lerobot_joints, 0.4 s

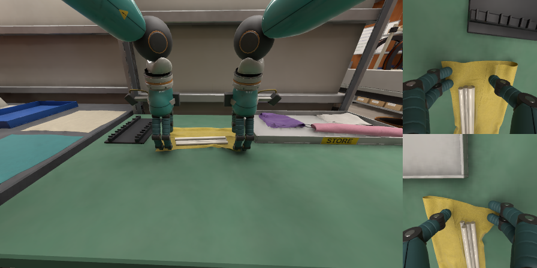R joints 103 38 -107 79 95 -57 -118, 568 -105 25, 22 -3 -97, -98 0 -22, 60, tips 0 -40 145, 12 38 147, -12 37 146. L joints 109 34 -117 77 -76 51 60, 571 96 25, 22 3 -98, 98 -1 22, 59, tips 0 40 145, 12 -37 147, -12 -35 146. Torso joints 484. Base. Head 0 26. Camera 199 0 212, 90 0 -44, 0 -100 0
{"right_j1.pos": 103.3, "right_j2.pos": 37.8, "right_j3.pos": -107.5, "right_j4.pos": 78.9, "right_j5.pos": 94.9, "right_j6.pos": -56.7, "right_j7.pos": -118.0, "right_grip.pos": 48, "right_thumb_x.pos": 0.0, "right_thumb_y.pos": -39.7, "right_thumb_z.pos": 145.4, "right_index_x.pos": 11.5, "right_index_y.pos": 38.1, "right_index_z.pos": 146.7, "right_middle_x.pos": -11.5, "right_middle_y.pos": 36.7, "right_middle_z.pos": 146.1, "left_j1.pos": 108.7, "left_j2.pos": 34.1, "left_j3.pos": -116.8, "left_j4.pos": 77.0, "left_j5.pos": -76.3, "left_j6.pos": 50.6, "left_j7.pos": 60.1, "left_grip.pos": 47, "left_thumb_x.pos": 0.0, "left_thumb_y.pos": 39.9, "left_thumb_z.pos": 145.4, "left_index_x.pos": 11.5, "left_index_y.pos": -36.6, "left_index_z.pos": 146.6, "left_middle_x.pos": -11.5, "left_middle_y.pos": -35.3, "left_middle_z.pos": 146.4, "t1.pos": 484.3, "forward.pos": 0.0, "left.pos": 0.0, "turn_left.pos": 0.0, "pan.pos": -0.1, "tilt.pos": 25.8}

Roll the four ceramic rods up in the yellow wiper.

{"right_j1.pos": 104.0, "right_j2.pos": 40.0, "right_j3.pos": -107.6, "right_j4.pos": 85.5, "right_j5.pos": 94.2, "right_j6.pos": -57.5, "right_j7.pos": -114.1, "right_grip.pos": 52, "right_thumb_x.pos": 0.0, "right_thumb_y.pos": -40.0, "right_thumb_z.pos": 145.4, "right_index_x.pos": 11.5, "right_index_y.pos": 40.2, "right_index_z.pos": 146.7, "right_middle_x.pos": -11.5, "right_middle_y.pos": 45.7, "right_middle_z.pos": 147.1, "left_j1.pos": 110.3, "left_j2.pos": 35.7, "left_j3.pos": -117.8, "left_j4.pos": 83.6, "left_j5.pos": -77.1, "left_j6.pos": 50.8, "left_j7.pos": 64.2, "left_grip.pos": 54, "left_thumb_x.pos": 0.0, "left_thumb_y.pos": 39.7, "left_thumb_z.pos": 145.4, "left_index_x.pos": 11.5, "left_index_y.pos": -41.8, "left_index_z.pos": 146.7, "left_middle_x.pos": -11.5, "left_middle_y.pos": -47.1, "left_middle_z.pos": 147.3, "t1.pos": 483.3, "forward.pos": 0.0, "left.pos": -0.1, "turn_left.pos": 0.0, "pan.pos": -0.2, "tilt.pos": 25.9}
